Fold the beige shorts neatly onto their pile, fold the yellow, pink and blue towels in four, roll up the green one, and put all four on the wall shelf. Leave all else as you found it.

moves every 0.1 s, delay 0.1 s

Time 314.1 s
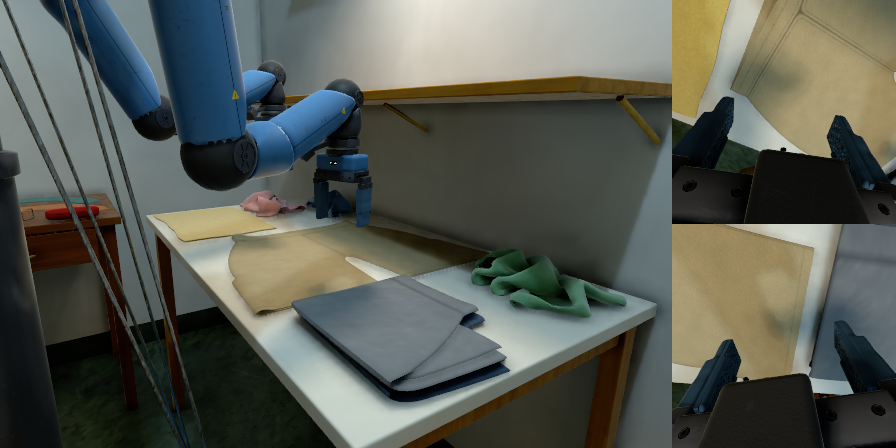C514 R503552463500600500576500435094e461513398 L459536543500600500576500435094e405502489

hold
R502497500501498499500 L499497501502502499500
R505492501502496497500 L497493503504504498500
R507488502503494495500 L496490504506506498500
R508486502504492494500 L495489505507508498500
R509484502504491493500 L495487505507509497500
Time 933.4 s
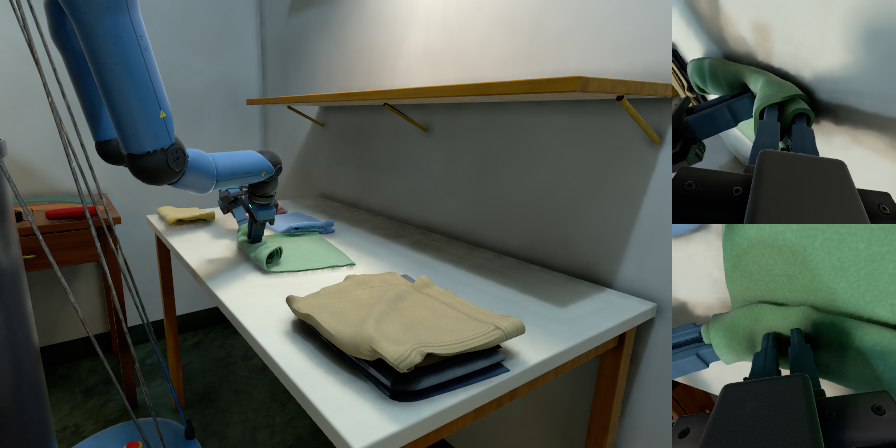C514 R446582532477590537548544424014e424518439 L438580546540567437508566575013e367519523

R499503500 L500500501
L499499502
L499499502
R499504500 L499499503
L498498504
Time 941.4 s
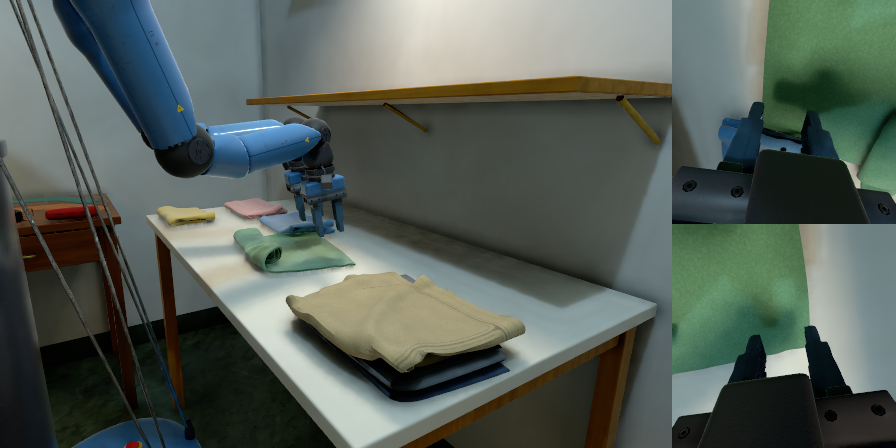C514 R497570505515599506593484534040e435515442 L484569541516598506408517465039e397511519

L499499499
hold
hold
hold
R501505502499499501500 L500506503499500502500
R502511504498498504500 L501513505498499504500
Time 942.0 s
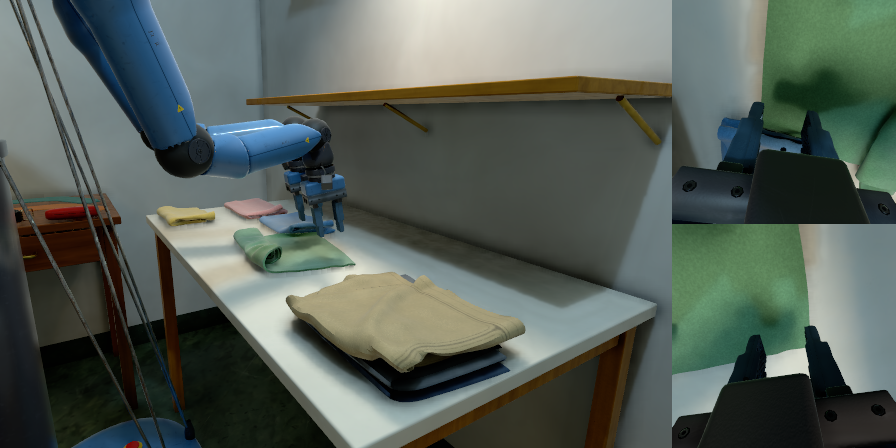C514 R497570505515599506593484534040e435515442 L484569540516599506408517465039e396511519

R503515506498498506500 L502518506497499506500
R504518506498499506500 L502520506497499507500
R504519505498499506500 L501521505498499507500
R502519504498499505500 L501520503498499506500
R501516503498499504500 L501516501498500504500
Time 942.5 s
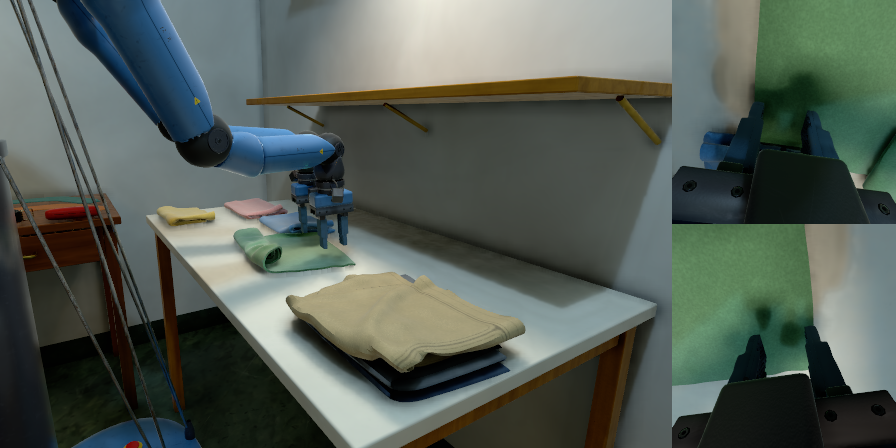C514 R499580508504600502593495537040e442511448 L485580543504600502407504463039e405505522

R501513502499500503500 L500512500499500503500
R501507501499500502500 L499507500
hold
hold
hold
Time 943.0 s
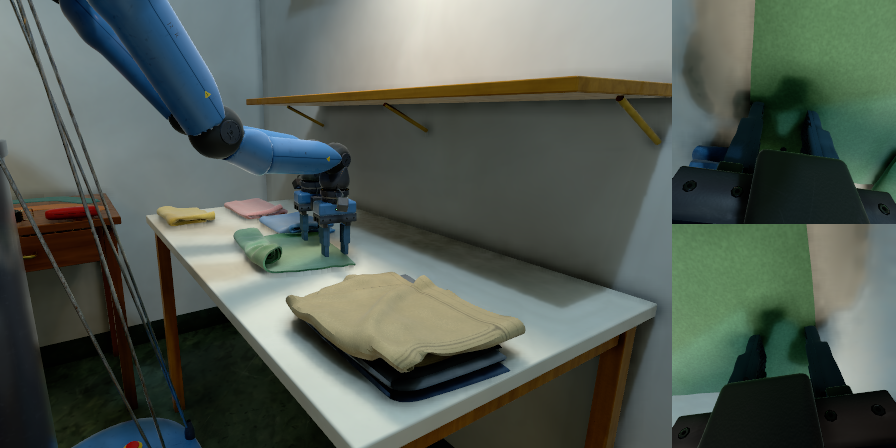C514 R500584509500600500593500538040e446508452 L485585544500600500407500463039e411501524

R499500499
R499501499 L500502500
R500503500 L500504500
R500503500 L500504500
R500503500 L500504500
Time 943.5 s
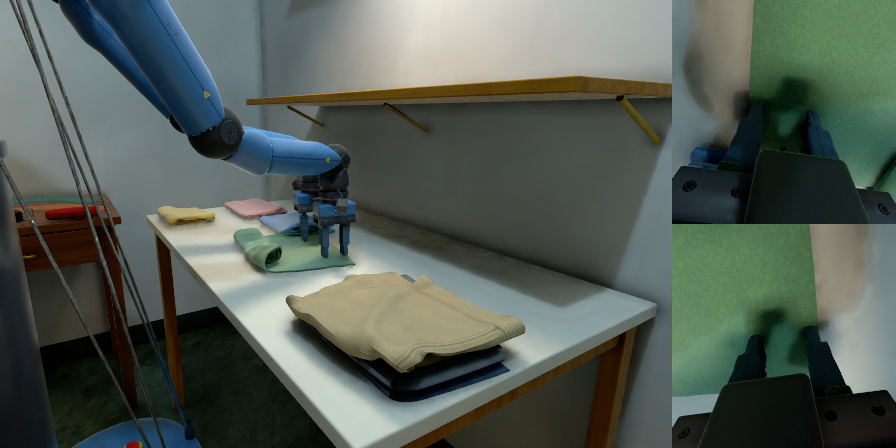C514 R499585509500600499593500538040e446508452 L485586544500600500407500463039e411500524

R500503500 L500504500
R500503500 L500505500
R500504500
R500504500
R500504500
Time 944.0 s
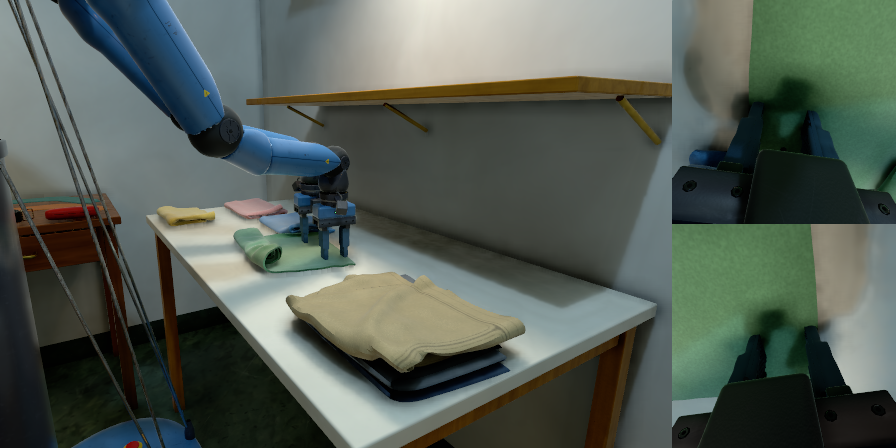C514 R499586509501600500593499538040e446507453 L485586544500600500407500463039e413499524

R500504500500500500492 L499504500499500500494
R499504500 L499504499
R498504499500500501490 L498505499500500500490
R497504499 L497505498
R496504498 L496504498500500501490
R496504498500500500490 L495504498
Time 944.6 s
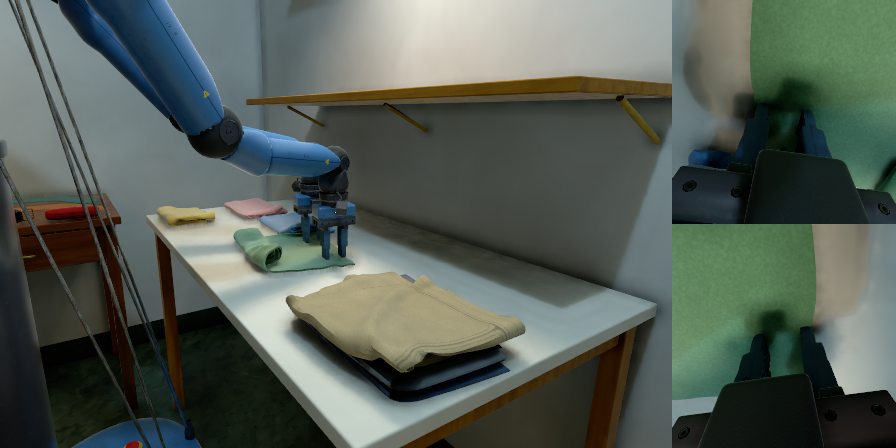C514 R499586509500600500593500538031e446508452 L484586543501600500407501463029e412500524

R496505498500500500490 L496505499499500500490
R497505498499500500495 L495505498499500500490
R496504498499500501490 L495505499500500501496
R496504498 L496504499
R497504498500500501496 L496505499500500501496
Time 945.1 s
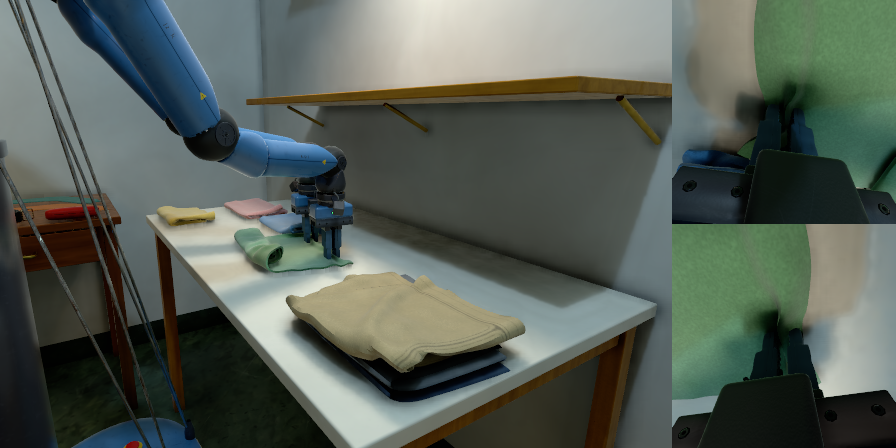C514 R498586508501600500593499538012e444509451 L483586543501600500407501463011e410502524

R496504498 L495505498
R495505497 L495505498
L495505498
R496505497 L494505498
hold
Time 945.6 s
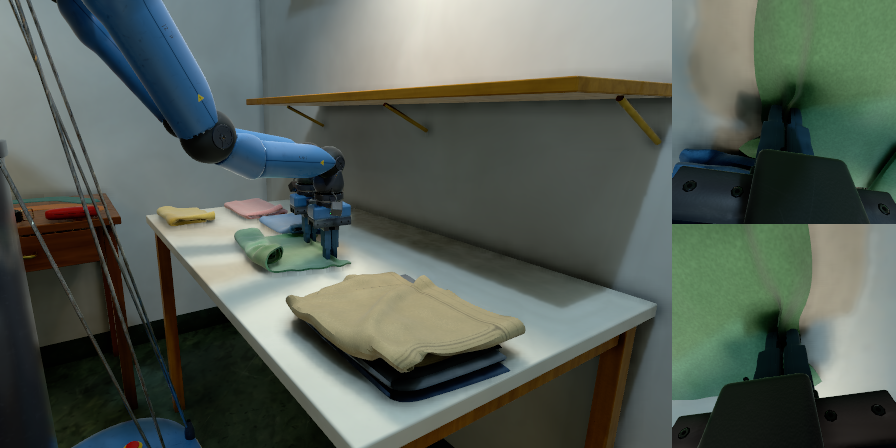C514 R496586508501600501593499538007e443510450 L482586542501600500407501463006e408503523

R497504498
hold
hold
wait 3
R498502498499500500500 L496502499
R498499497 L495500498500500500500
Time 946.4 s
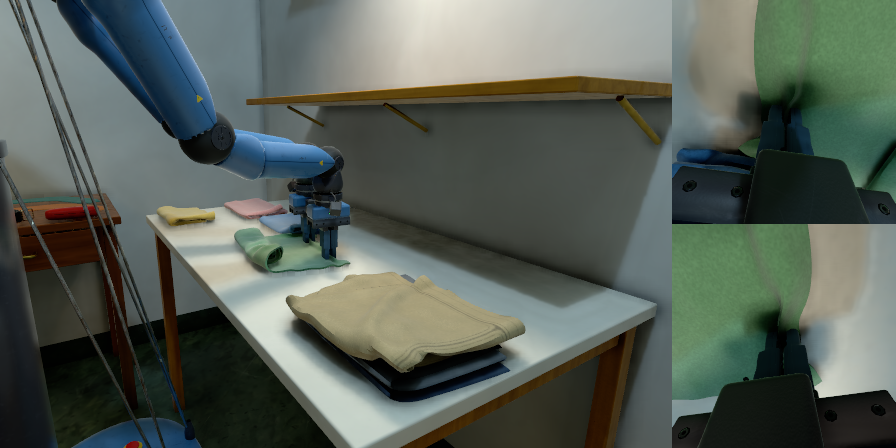C514 R496586508501600501593499538007e443510450 L481586542501600500407501463006e408504523

R497497496 L496498497500500499500
R496495495500501499500 L495496496500500498500
R495494493501500497495 L494494493501500498500
R493493490501500497500 L492494489501500497500
R491493488501500497500 L491494488501500497500
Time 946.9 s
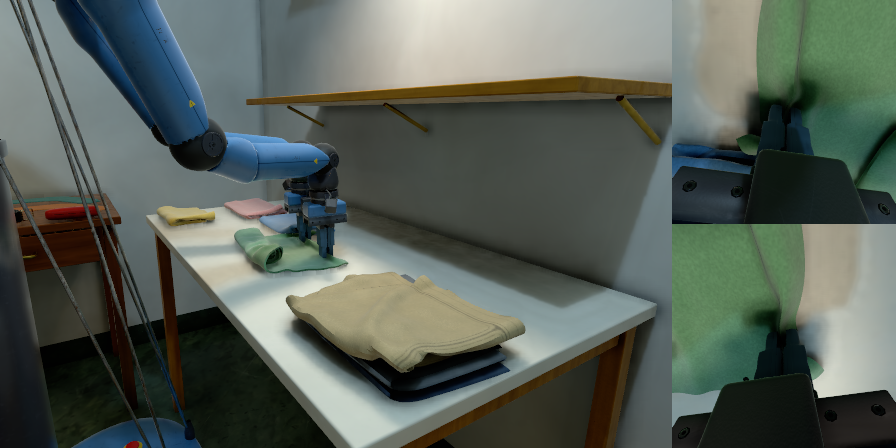C514 R494584505504600501593496538006e439513446 L479584540504600501407504463006e402508521

R491492490502500497500 L491494490501499497500
R492491493 L493492493502499497500
R492489496501499498500 L492491496501500497500
R493486498501499497500 L492488498501500497500
R492484499501500498500 L492486499501500497500
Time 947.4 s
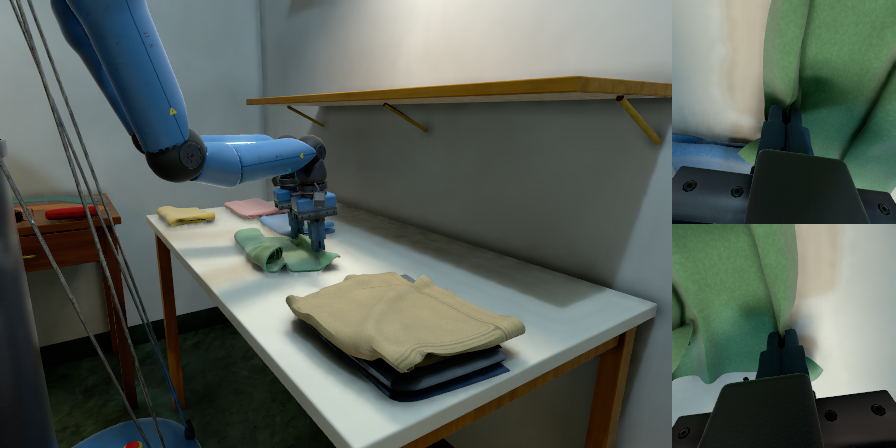C514 R489579501508600504592491538004e432516439 L474580536510599503408510463006e392513517

R492482500502500498500 L492484499501500498500
R492483499501500498500 L492484500501500498500
R492483500501500497500 L492484500501500497500
R492484501501500497500 L492485500501500497500
R491486500502499498500 L491487500501500497500
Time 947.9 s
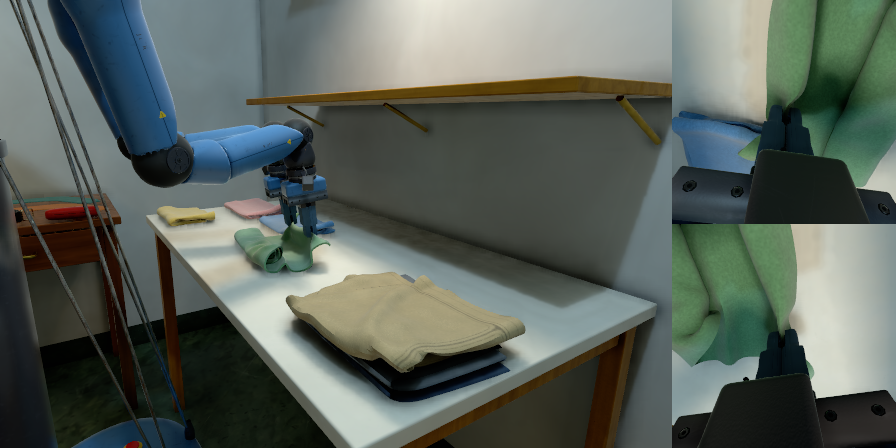C514 R485569501513599506591486538004e428518436 L470571535515599505409516463006e384516515

R490488500502499498500 L490489500502500497500
R488489499502500497500 L489490499502500498500
R487489499502500497500 L489490499501500497500
R487490499502500497500 L488491500501500497500
R486491499 L487492500501500497500
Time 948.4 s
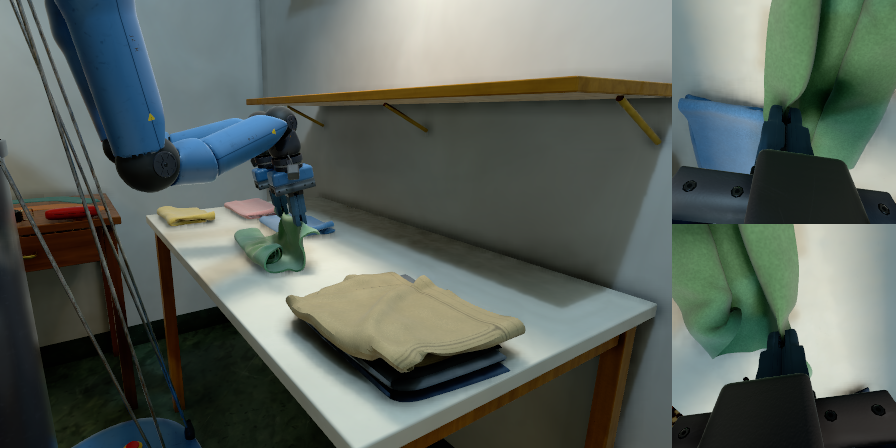C514 R479563500517598509590481538004e423519431 L464565535521598508410522463005e376519514

R485492499501499498500 L487492499501500497500
R485492500502499497500 L486492499501500497500
R485493499502500497500 L486493499502500497500
R485494498502500497500 L486495499502500497500
R485496498502500497500 L487496499501500497500
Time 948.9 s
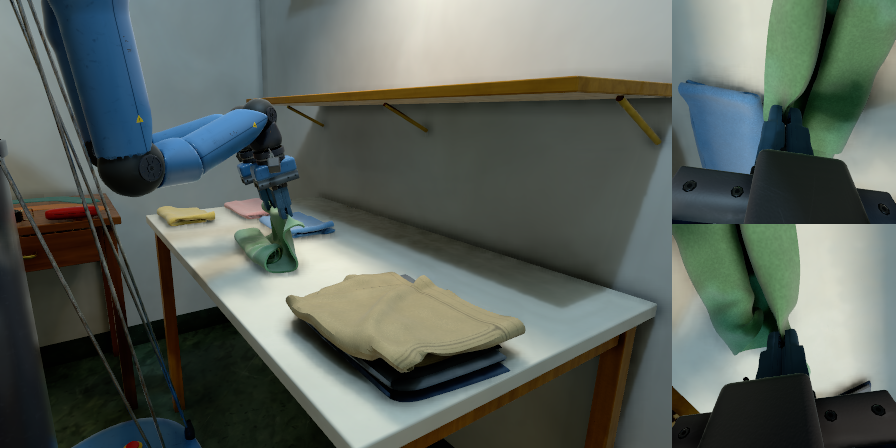C514 R470558500522597512589475538004e419520426 L457561535526596511411528464005e366520511

R486498499502499498500 L487497499501500496500
R487499499503499497500 L487499499502500495500
R487500498504500496500 L487501499503500494500
R486501498504500495500 L486502498503500494500
R488502499504499495500 L487502498502500495500
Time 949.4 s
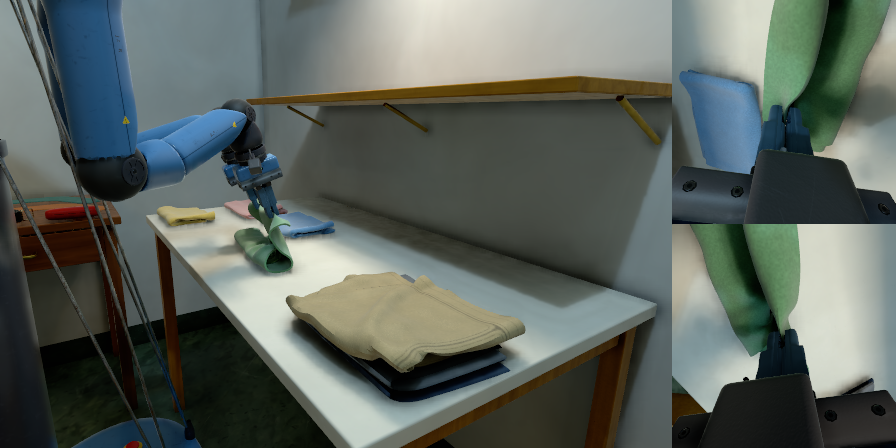C514 R463558499527595517587468537004e414521419 L450560535535593514414537465005e354521509

R492502499 L492501499501500496500
hold
hold
hold
hold
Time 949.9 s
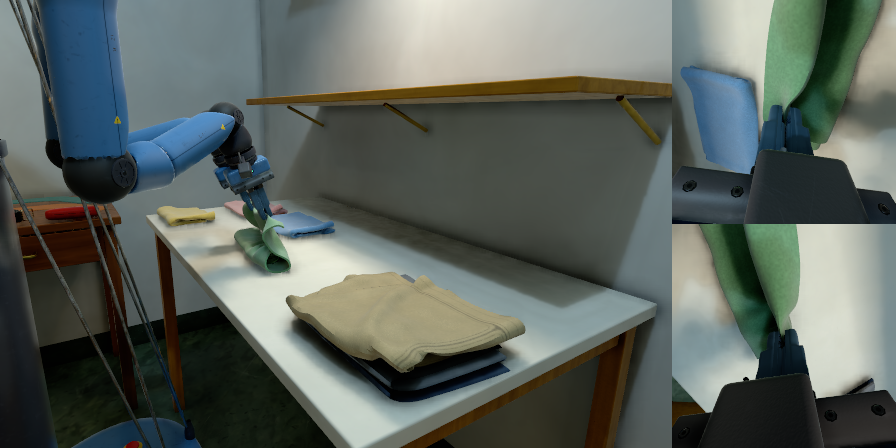C514 R460558499530593520586464537004e412521415 L447561534539591515416542466005e347520507

hold
hold
hold
hold
hold
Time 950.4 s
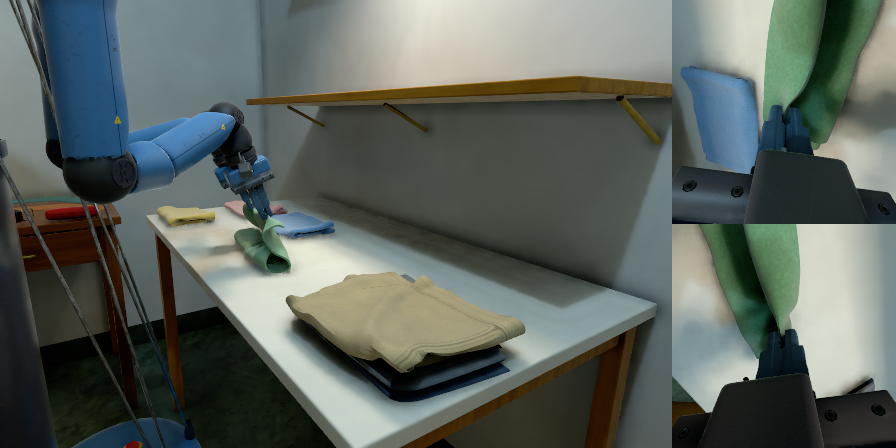C514 R460558499530593520586464537004e412521415 L447561534539591515416542466005e347520507

hold
hold
hold
hold
R496501499502500498500 L495501499501500498500
R491502498504500496500 L490502498503500496500
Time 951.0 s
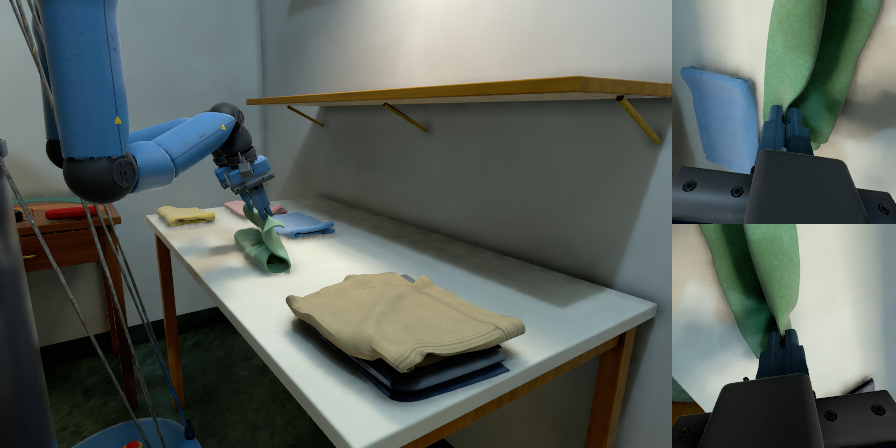C514 R460558499530593520586464536004e412521415 L447561534539591515416542466005e347520507

R488503498505499495500 L488503497503500494500
R488503498504499495500 L488503497503500494500
R489504498504499496500 L489504498503500494500
R490505498504499496500 L490505498502500494500
R491506498505499496500 L491506498502500494500
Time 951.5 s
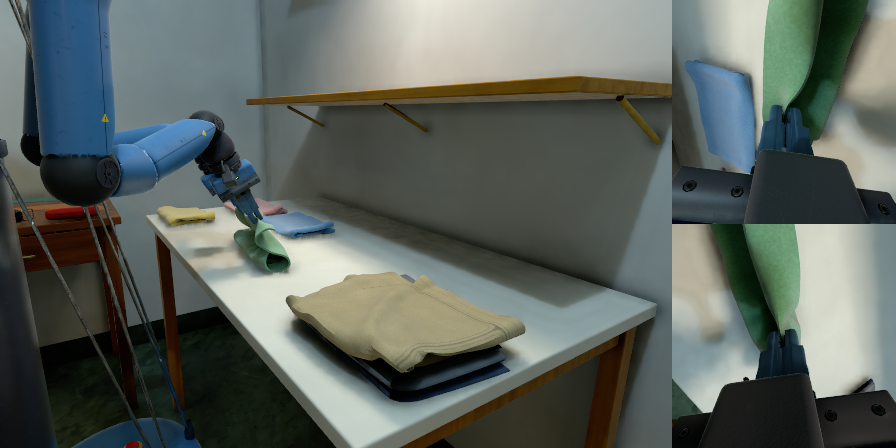C514 R454560498537589528582455535004e410520407 L440563533548585520421552468005e335518505

R492506498505499496500 L491506498503500494500
R491507498504499496500 L490507498503500495500
R491508497504500496500 L489509497502500495500
R491509498504500497500 L490511497502500495500
R491511498504500497500 L491511498502500494500
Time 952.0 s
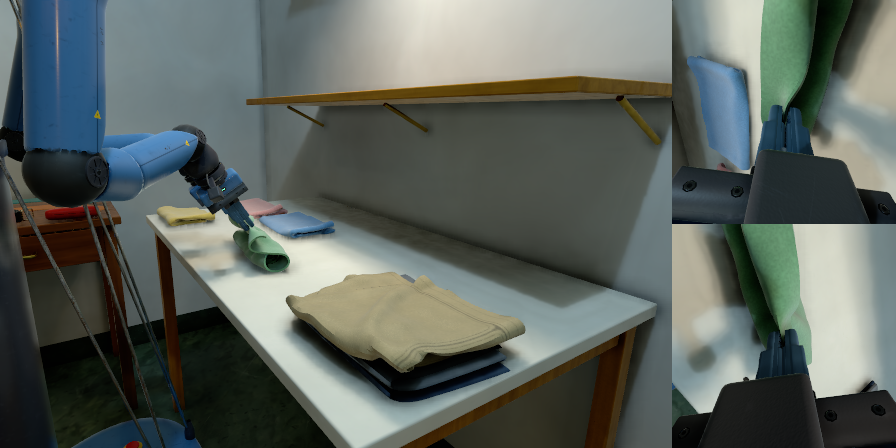C514 R449564497543583535578446531004e410519398 L435567532557579523427561471005e324515503

R492512498504499497500 L491512498502500494500
R493512498504499496500 L491513498502500495500
R494511498504500496500 L493511498502500495500
R495511498504500497500 L494511498502500495500
R496511498503500498500 L496510498502500496500
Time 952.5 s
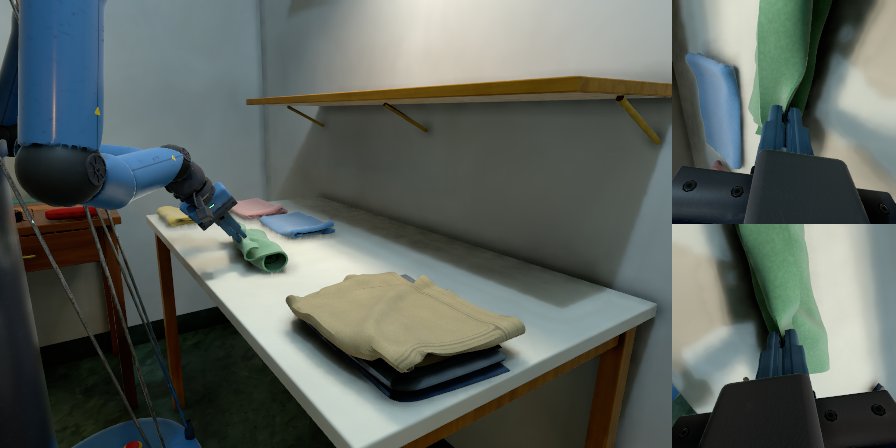C514 R445571496548578541574439528004e412517393 L431574531564572526433569473005e317512502

R496510499502500499500 L496510498
R496509499502499499500 L496510499501500498500
R497510499502499499500 L497509499501501498500
R498510499502500499500 L497509499501501498500
R498509499502500499500 L498508499501500498500
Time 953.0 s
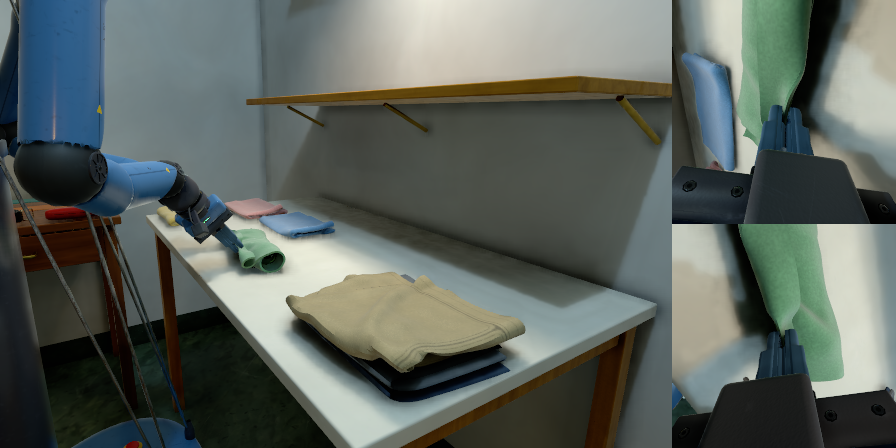C514 R443576495549575545573437526004e413517391 L429579530568568527436573475005e315511503

R499505499 L499505499
hold
R500500500
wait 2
R500500500500500500510 L500500500500500500503
R500499500500500500504 L500499501
R500499500501500500510 L500499501500500500508
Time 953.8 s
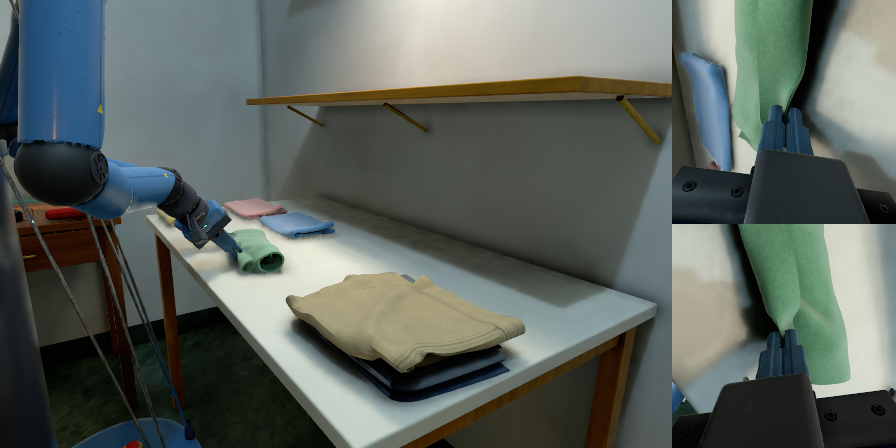C514 R443578495550574546573436525004e414517390 L428581530569567528437574476005e315511504

R500499500 L500499500
hold
L500499500
hold
hold
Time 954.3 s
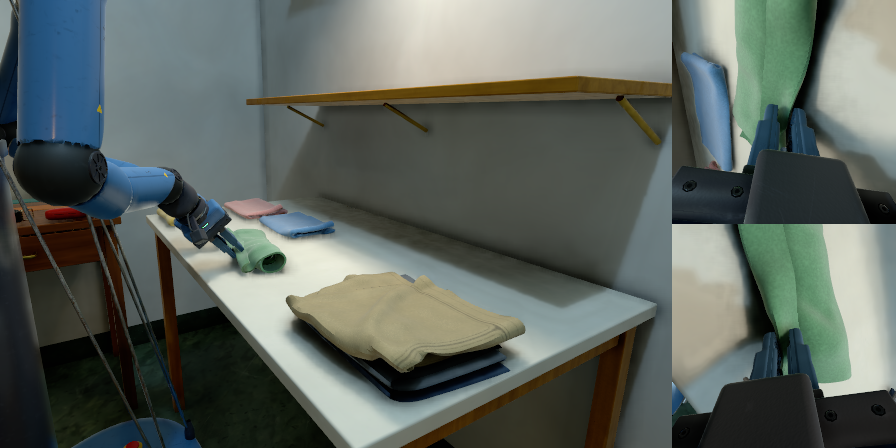C514 R443578495550574546573436525014e414517390 L429581530569567528437574476013e315511504

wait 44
R500499500500500500507 L500500500500500500507
hold
hold
hold
L500499500500500500503
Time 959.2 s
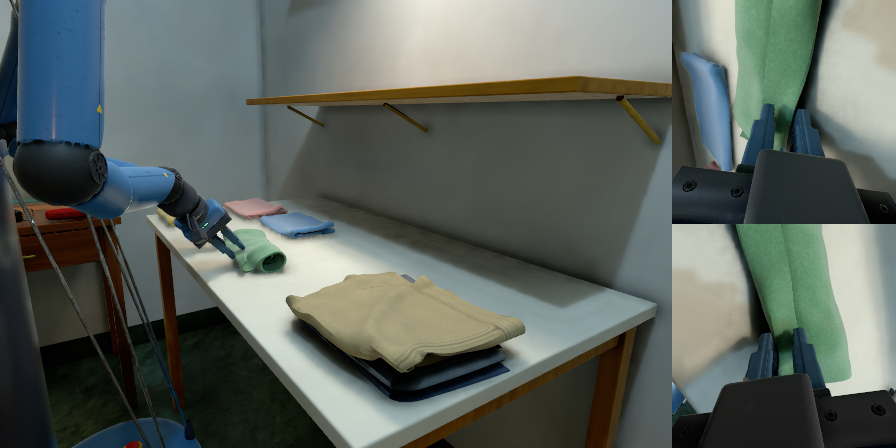C514 R443578495550574546573436525021e414517390 L428581530569567528437574476020e315511503

hold
R500500500500500500504
R500500500499500500500 L499500500
R499500499499500501500 L498500499
R496499498499500502500 L496499498
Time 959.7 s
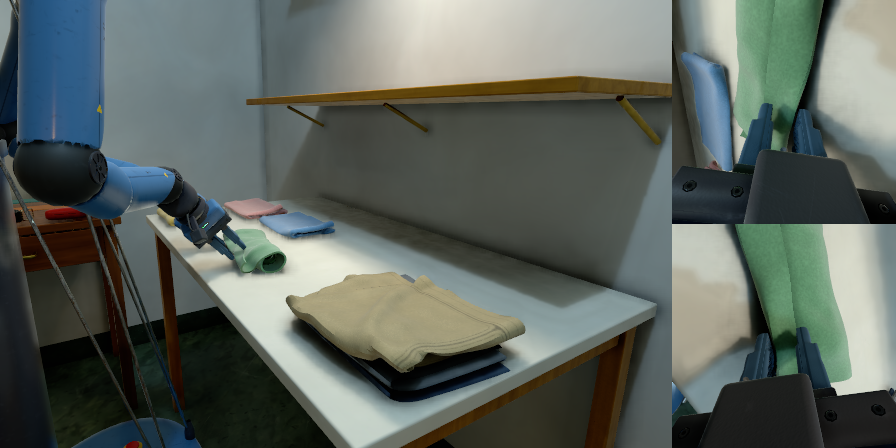C514 R443578495550574546573436525025e414517390 L428580530569567528437574476023e315511503

R494499496499500502500 L494498497500500500504
R492498495499499502500 L492498497
R491498494499499502504 L491498497500500499505
R491497494498500503500 L491497496
R492497495498500503505 L491496496500500500506
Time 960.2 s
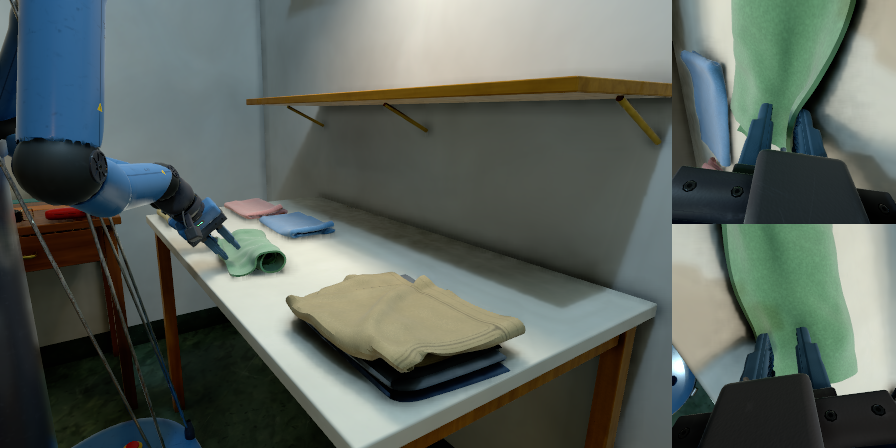C514 R439577493546577545575439527025e415516388 L425580528569567528438574475023e311509504

R493497496499500502500 L493497497
R495497497499500502507 L495496498500500501508
R498495498497500503500 L497495499499499503500
R500494499496501503508 L499494500497499507507
R501493500495502503500 L501491501496500509500
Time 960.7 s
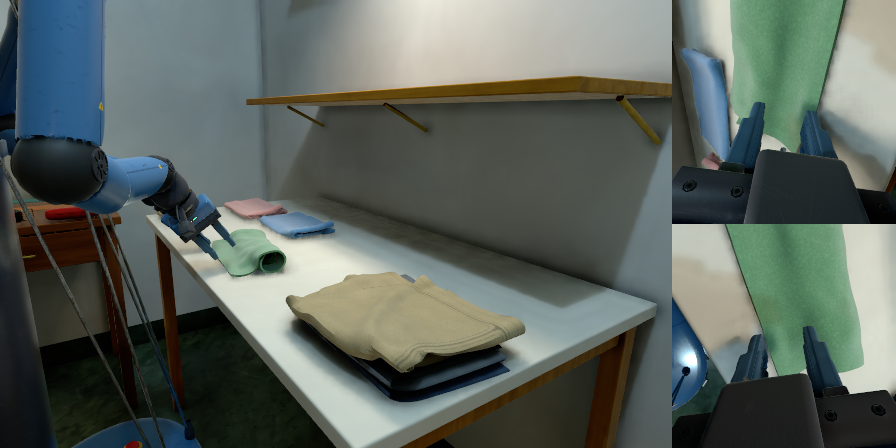C514 R436575491542580542578444529037e415516387 L421578527567569528436573475037e308507506

R502491501495502503507 L502489501496500509508
R503489501496502503500 L502487501496500509500
R503488502496502502507 L503486501496500509507
R503488502495502502500 L503485502496500509500
R503488502495501503508 L504485503496500509507
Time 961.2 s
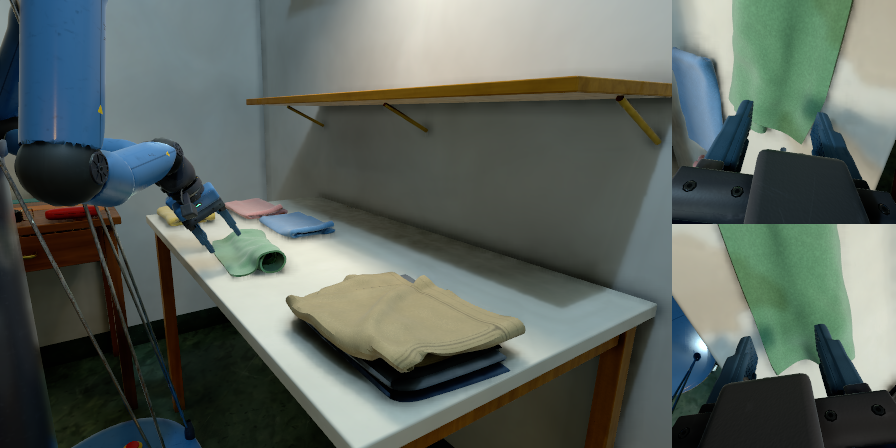C514 R437570491539586533582451530059e413517391 L422571527555581522425559470059e312510502

R504490502495501503500 L504488502496500509500
R504491502495502503505 L505490502497500509506
R504493502495502504500 L505492503497500508500
R505495502495501504505 L505495503496500508504
R506496503495501505500 L506497503497500508500
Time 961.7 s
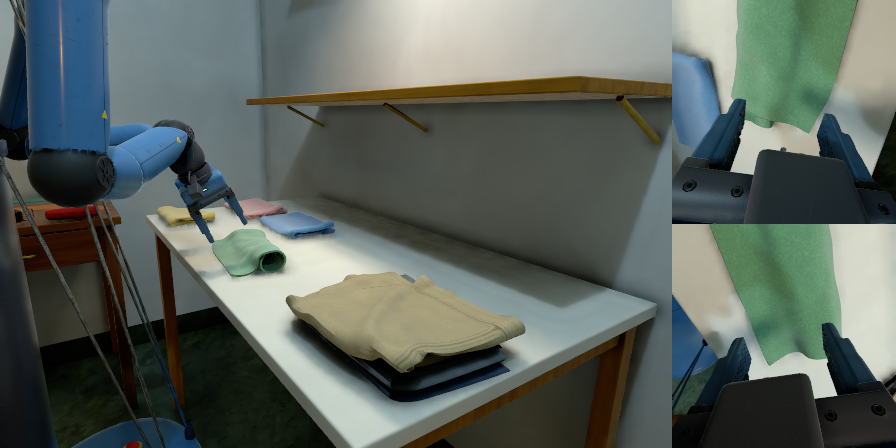C514 R439565492534591524585459532072e412519398 L425565529541590516417544466072e323514502

R506497503495501506504 L507497503497500508504
R508498503495500506500 L508497503497500508500
R509497504495500506504 L509497503497500508505
R510497504495500507500 L510497504497500507500
R511497504495500507505 L511497504497500507504
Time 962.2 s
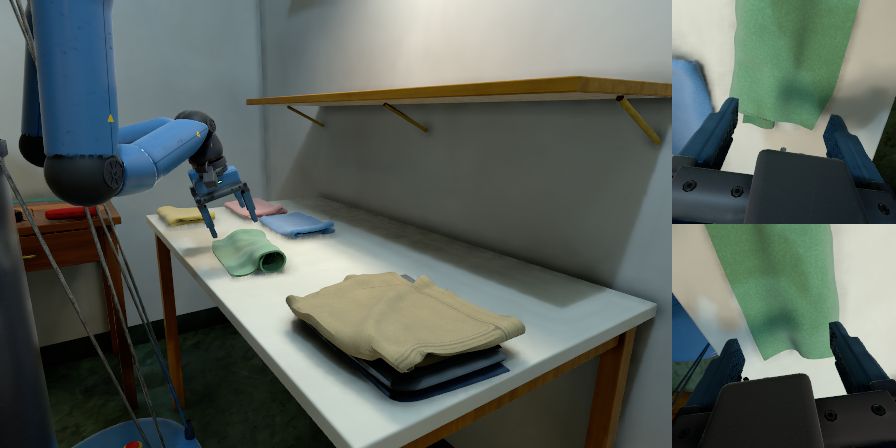C514 R443563494524596515589472535085e411520408 L429563530527596511411529464085e336519504

R512498504495500506500 L512498504497500508500
R513498504496500506504 L513499504496500508504
R514499504495500507500 L514499505496500508500
R514499505495501506500 L513499505497500507500
R509499503497501504500 L508499503499500504500
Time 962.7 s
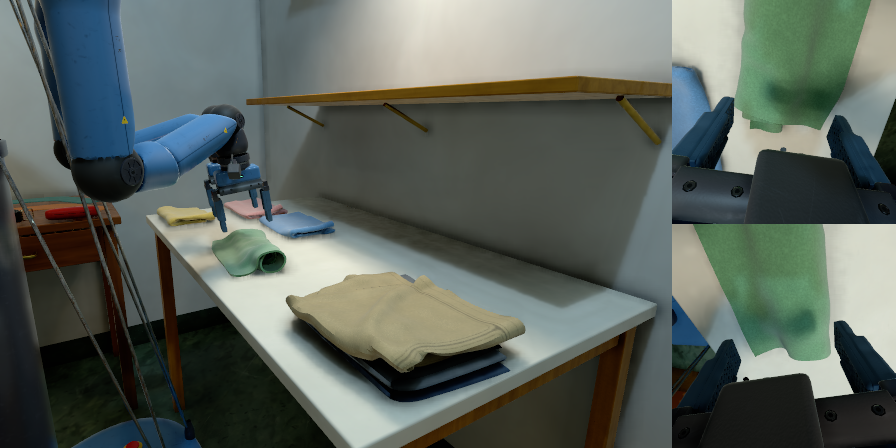C514 R450563496511599506592487537094e414521419 L435563533512599505408513463093e353521508

R503500501499500501500
L499499499
L499499499500500500500
R499499499
hold
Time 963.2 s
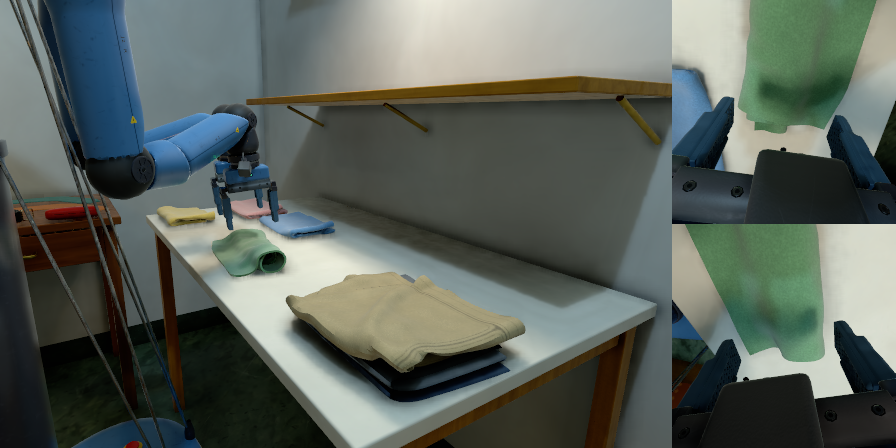C514 R452562497508600504592491537094e416521423 L437562533509600504408509463093e357521509

hold
L501501501
hold
hold
hold
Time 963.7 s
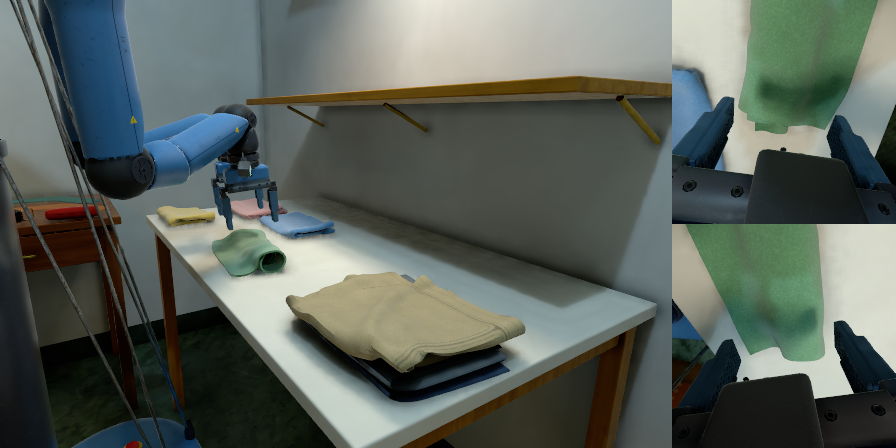C514 R452562497508600504592491537094e416521423 L438563534509600503408509463093e358521510

R503505502499500501500 L503504501499500501500
R507511504499500502500 L507510502499500502500
R510514506499500503500 L509514504499500503500
R510515505499500503500 L509515504499500503500
R509516505498500503500 L508515504499500503500
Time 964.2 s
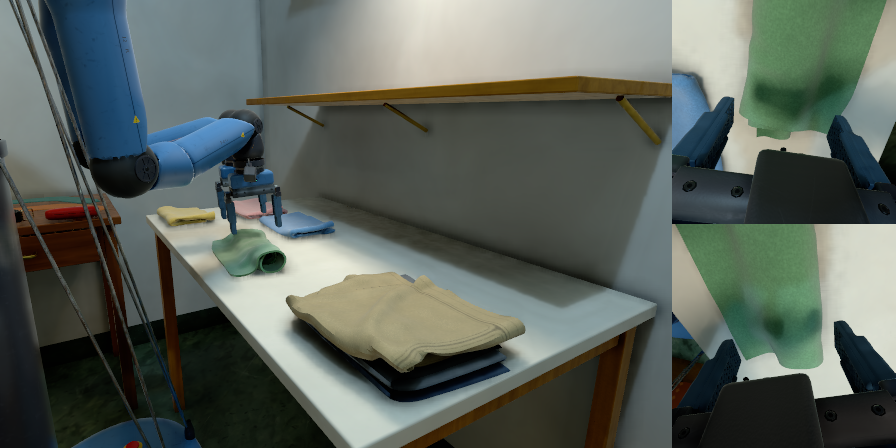C514 R455566498506600502593494537094e417521425 L440566534506600502407506463093e361521511

R507516504498500504500 L505515503498500504500
R504516502499500503500 L503516501
R501516500 L501516500499500502500
R500515500500500501500 L500515500500500501500
R499514500 L500514500
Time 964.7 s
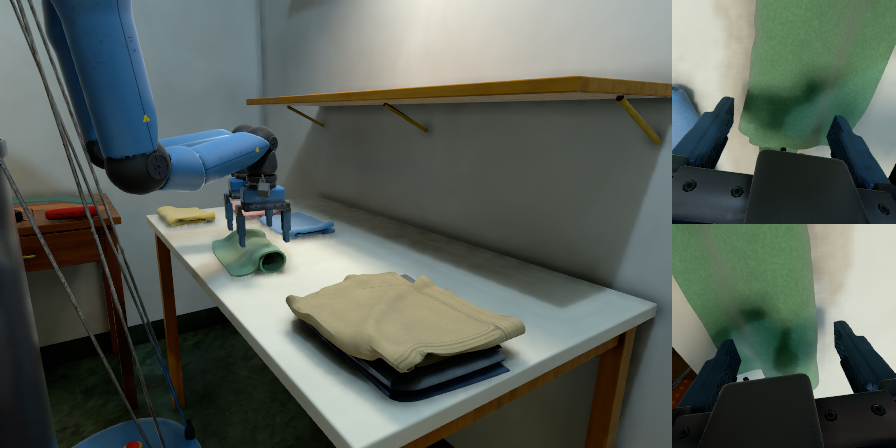C514 R458576500500600500593500537094e420520429 L443575536500600500407500463093e366520512

R499513500 L499513499
R499513499 L499512499
R500511499 L499511499
R500509499 L499510499
R499507500 L498508499
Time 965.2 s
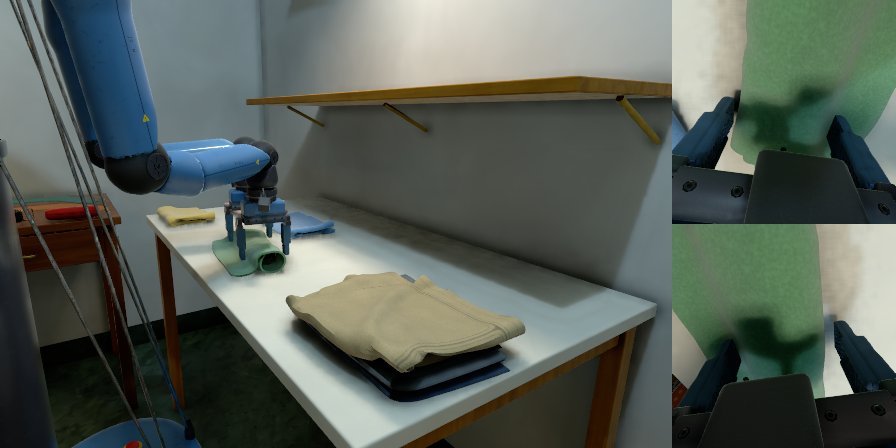C514 R458583500499600500593501537094e420520429 L442583535500600500407500463093e366520512

R499506500 L498506499
hold
hold
R500500500500500500491 L500500500500500500490
hold
hold
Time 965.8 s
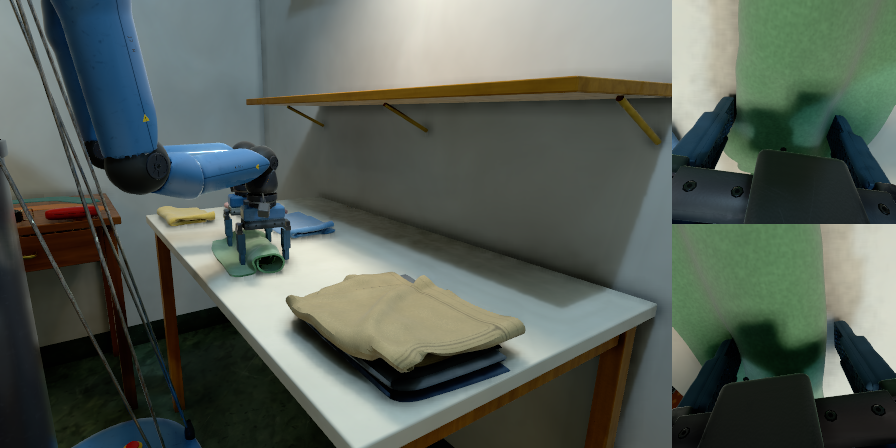C514 R457585499499600500593501537094e420520429 L442585535500600500407500463093e365520512

hold
hold
hold
R500500500500500499490 L500500500500500500490
hold
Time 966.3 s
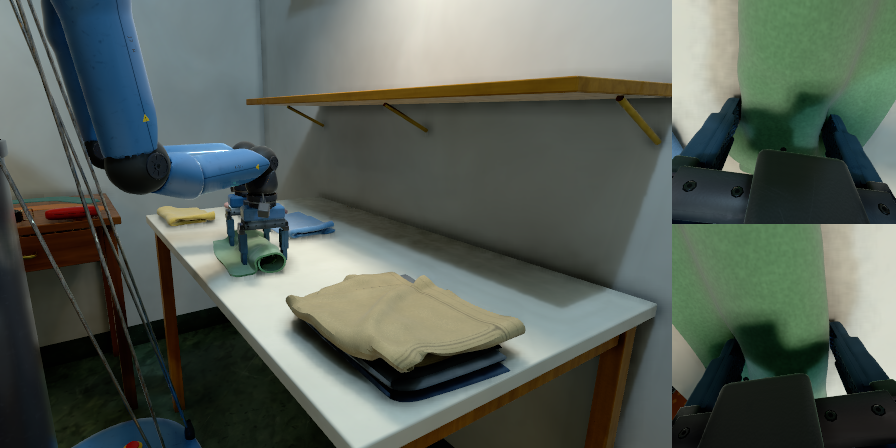C514 R457585499499600500593501537085e420520429 L442585535500600500407500463083e366520512

R500500500500500500500
hold
hold
R500500500500500500490 L500500500500500500490
hold
hold
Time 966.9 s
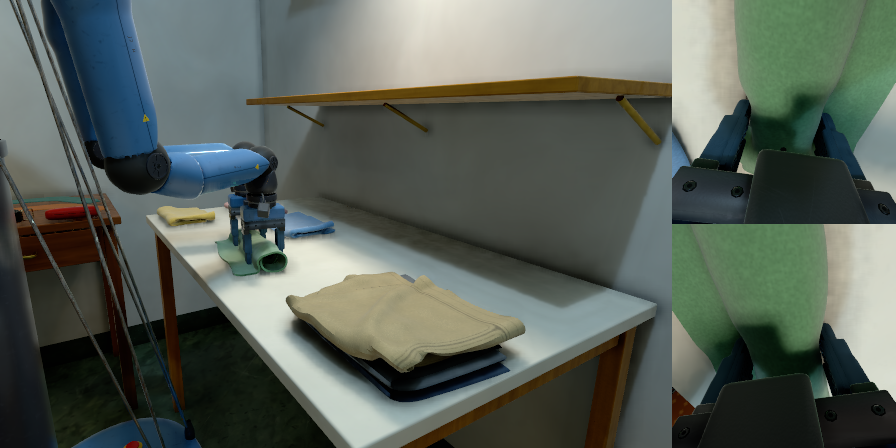C514 R457586500500600500593500537065e420520429 L442585535500600500407500463064e366520512

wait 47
R500500500500500500490 L500499500500500500490
hold
L500500500
hold
hold
hold
